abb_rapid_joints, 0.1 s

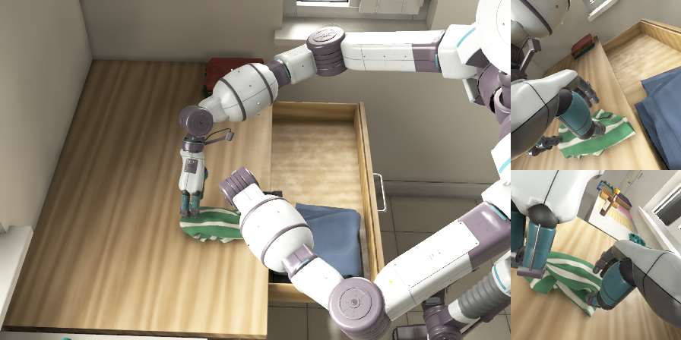R joints 88 32 -79 65 105 -56 -58, 835 -109 191, 1 2 -100, 20 98 2, 50, tips 21 23 153, 30 94 155, 6 93 154. L joints 83 27 -77 88 84 -54 -32, 695 -87 210, 0 -2 -100, -10 99 -3, 50, tips 21 -23 153, 30 -93 154, 6 -93 155. Torso joints 496. Base. Camera 682 1061 1618, -1 -67 -74, -100 1 1
T_ROB_R: MoveAbsJ [87.8,31.9,-79.5,64.8,105.2,-55.6,-58.4], vmax, fine, tool0;
T_ROB_R: g_MoveTo 50.0;
T_ROB_R: Set_thumb [21.4,23.1,152.9];
T_ROB_R: Set_index [29.9,93.6,154.8];
T_ROB_R: Set_middle [5.5,93.5,154.2];
T_ROB_L: MoveAbsJ [82.7,26.8,-77.2,88.1,84.3,-54.5,-32.1], vmax, fine, tool0;
T_ROB_L: g_MoveTo 50.2;
T_ROB_L: Set_thumb [21.2,-22.6,153.2];
T_ROB_L: Set_index [30.1,-93.3,154.3];
T_ROB_L: Set_middle [5.7,-93.1,154.6];
Set_torso [495.7];
Set_base [0.0,0.0,0.0];

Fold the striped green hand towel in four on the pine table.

T_ROB_R: MoveAbsJ [89.0,35.2,-80.2,69.9,102.1,-52.4,-48.9], vmax, fine, tool0;
T_ROB_R: g_MoveTo 50.5;
T_ROB_R: Set_thumb [21.6,22.3,153.0];
T_ROB_R: Set_index [29.9,93.8,154.8];
T_ROB_R: Set_middle [5.6,93.6,154.1];
T_ROB_L: MoveAbsJ [83.3,29.4,-76.8,91.5,82.0,-54.5,-26.1], vmax, fine, tool0;
T_ROB_L: g_MoveTo 50.5;
T_ROB_L: Set_thumb [21.4,-22.3,153.2];
T_ROB_L: Set_index [30.1,-93.4,154.3];
T_ROB_L: Set_middle [5.7,-93.2,154.6];
Set_base [0.0,-0.1,0.0];
